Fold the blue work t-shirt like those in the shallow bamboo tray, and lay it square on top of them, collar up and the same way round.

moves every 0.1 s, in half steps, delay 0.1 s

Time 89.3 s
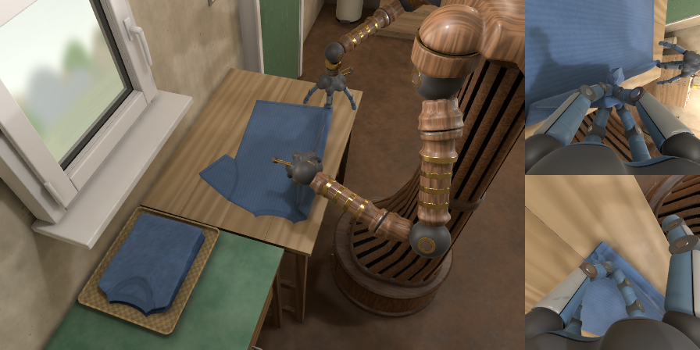C551 R560823619500600500475500403000t500492679i616500677m500511679r384500677e645724671 L521803507504570571454438564000t500509680i511502679m498491683r488498681e603757396

R484512504 L455538509495488491500e469524539
R484512504 L455538509495488491500e469522539
R486512504 L457540508495488491500e470522541
R486512502 L459538510495488491500e472520541
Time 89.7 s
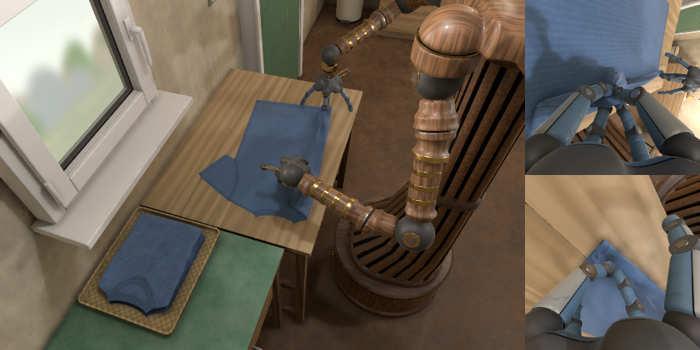C551 R556826620500600500475500403000t500492679i616500677m500511679r384500677e642726670 L511812509504572569444445562000t500509680i511502679m498491683r488498681e595762405

R488512502 L461536510495488493500e474518540
R488510502 L463534508495490493500e473516538
R488510502 L467532507497490492500e475514536
R490510503 L469530507497490492500
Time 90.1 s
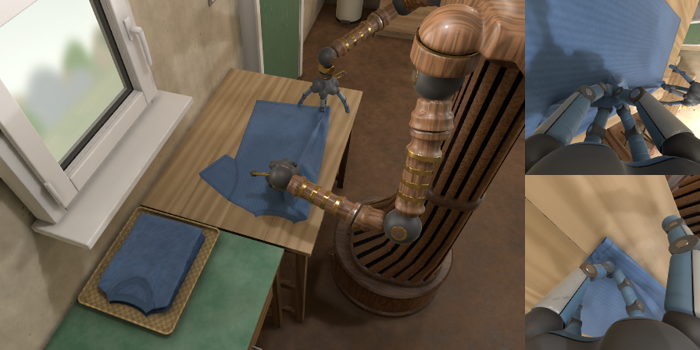C551 R553829621500600500475500403000t500492679i616500677m500511679r384500677e639727669 L501820512504574567436451559000t500509680i511502679m498491683r488498681e589766413

R492510501 L472528504495492495500
R492508501 L477524506495492495500
R492506501 L478520503497492496500
R494504501 L482516503498494498500
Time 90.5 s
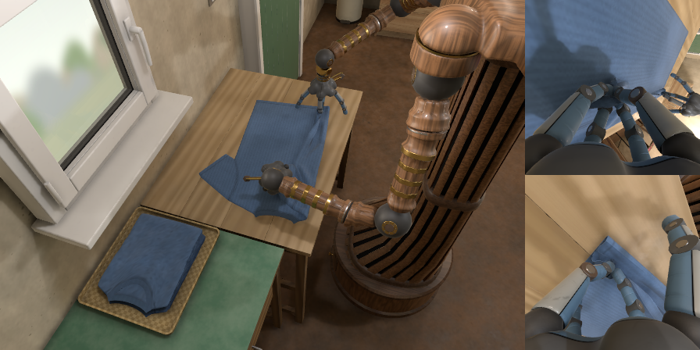C551 R550831622500600500475500403000t500492679i616500677m500511679r384500677e637728668 L495827513505576565429457556000t500509680i511502679m498491683r488498681e585768420

R498502500 L490510499498496498500
R500500500 L496504499
L498500498
hold
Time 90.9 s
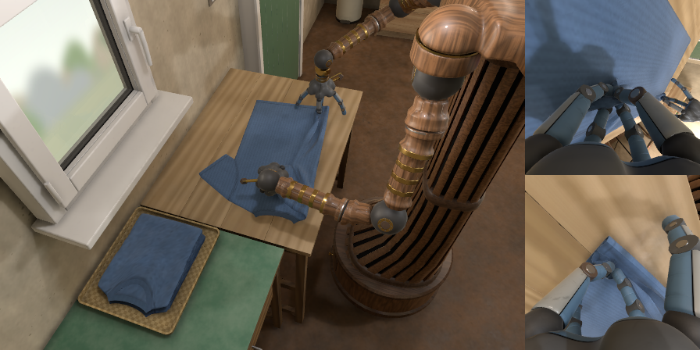C551 R549832622500600500475500403000t500492679i616500677m500511679r384500677e637729668 L492829514504576564427459554000t500509680i511502679m498491683r487498681e583769423

hold
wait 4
R498500502 L500498500
R494500503 L498498500
R491500505 L496498501
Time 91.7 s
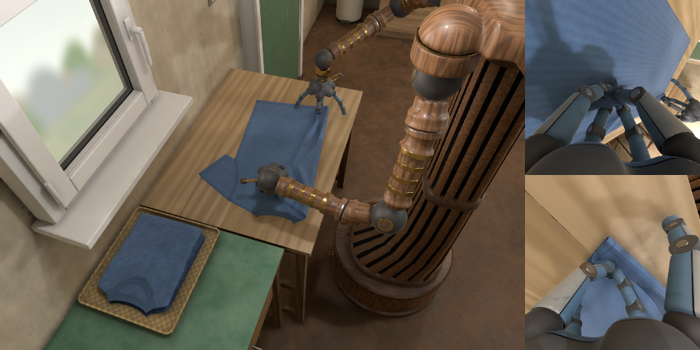C551 R549832622500600500475500403000t500492679i616500677m500511679r384500677e637729668 L492829514504577564427458554000t500509680i511502679m498491683r487498681e582769423

R489500506 L492498501
R489500506 L492498499
R489500506 L494498501
R491500505 L496496501
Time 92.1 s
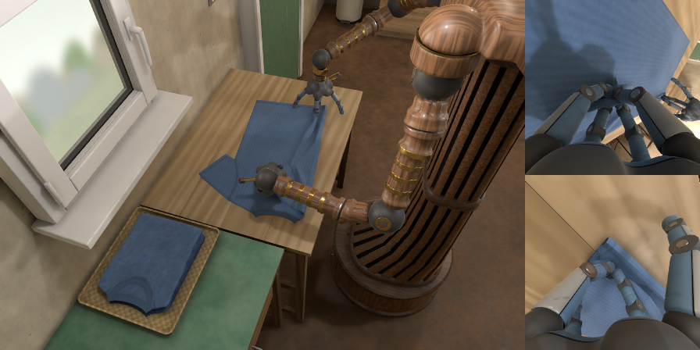C551 R547832623500600500475500403000t500492679i616500677m500511679r384500677e635729668 L490829515504577564427458554000t500509680i511502679m498491683r487498681e581769424

R495500505m500456463 L496496499i457498463r548502460
R498500502t500525482i508500496m500465473r493500496 Lt500475482i466498473m502540471r538502471
Rt500508493i517500491m500485490r483500491 Lt500491493i485498490m502515489r517502488
Rt500496499i523500487m500500499r472500482 L502498500t500503498i501498498m502497495r501502497
